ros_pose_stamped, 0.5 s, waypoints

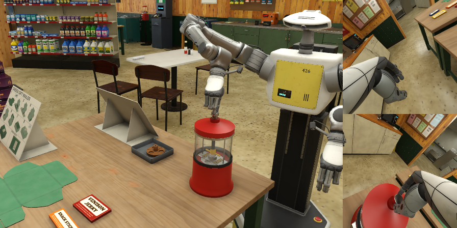R 589 -165 353, 0 0 -100, 95 30 0, 14, tips 15 29 134, 16 71 135, 7 48 77, -11 44 69. L 600 275 204, 0 0 -100, -99 -17 0, 30, tips 15 -27 134, 25 -73 135, 7 -74 135, -11 -44 71. Base. Camera 1569 411 794, -72 -59 -37, -64 77 0
right_pose: {position: {x: 0.5889, y: -0.1652, z: 0.3533}, orientation: {x: 0.592, y: 0.806, z: 0.001, w: 0.001}}
right_gripper: {position: 0.0139}
right_thumb: {thumb_x: 0.0151, thumb_y: 0.0292, thumb_z: 0.1338}
right_index: {index_x: 0.0164, index_y: 0.0709, index_z: 0.1352}
right_middle: {middle_x: 0.0071, middle_y: 0.0476, middle_z: 0.0773}
right_ring: {ring_x: -0.0106, ring_y: 0.0436, ring_z: 0.0686}
left_pose: {position: {x: 0.6000, y: 0.2752, z: 0.2040}, orientation: {x: -0.764, y: 0.645, z: 0.001, w: 0.001}}
left_gripper: {position: 0.0300}
left_thumb: {thumb_x: 0.0147, thumb_y: -0.0273, thumb_z: 0.1345}
left_index: {index_x: 0.0253, index_y: -0.0732, index_z: 0.1352}
left_middle: {middle_x: 0.0067, middle_y: -0.0739, middle_z: 0.1354}
left_ring: {ring_x: -0.0108, ring_y: -0.0438, ring_z: 0.0713}
base: {forward: 0.0000, left: 0.0000, turn_left: 0.000}

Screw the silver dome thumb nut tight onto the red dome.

right_pose: {position: {x: 0.5885, y: -0.1647, z: 0.3534}, orientation: {x: 0.875, y: 0.483, z: -0.001, w: 0.000}}
right_gripper: {position: 0.0000}
right_thumb: {thumb_x: 0.0159, thumb_y: 0.0450, thumb_z: 0.1299}
right_index: {index_x: 0.0184, index_y: 0.0544, index_z: 0.1303}
right_middle: {middle_x: 0.0072, middle_y: 0.0477, middle_z: 0.0717}
right_ring: {ring_x: -0.0106, ring_y: 0.0447, ring_z: 0.0629}
left_pose: {position: {x: 0.5997, y: 0.2753, z: 0.2042}, orientation: {x: -0.764, y: 0.645, z: 0.001, w: 0.001}}
left_gripper: {position: 0.0304}
left_thumb: {thumb_x: 0.0146, thumb_y: -0.0266, thumb_z: 0.1338}
left_index: {index_x: 0.0258, index_y: -0.0724, index_z: 0.1352}
left_middle: {middle_x: 0.0067, middle_y: -0.0737, middle_z: 0.1353}
left_ring: {ring_x: -0.0108, ring_y: -0.0437, ring_z: 0.0714}
